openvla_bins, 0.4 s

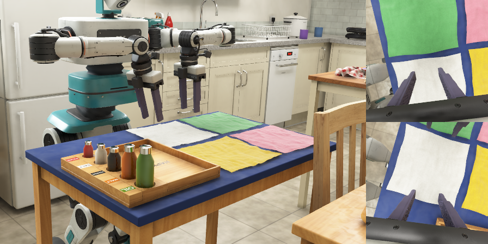R -108 -21 1574, 16 90 41, 76 16 -63, 61. L 28 -56 1703, 3 95 31, 66 22 -71, 61. Base. Camera 480, 3 -96 -26

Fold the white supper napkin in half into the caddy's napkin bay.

129 136 141 141 152 132 122 127 144 132 126 127 132 121 128 128 128
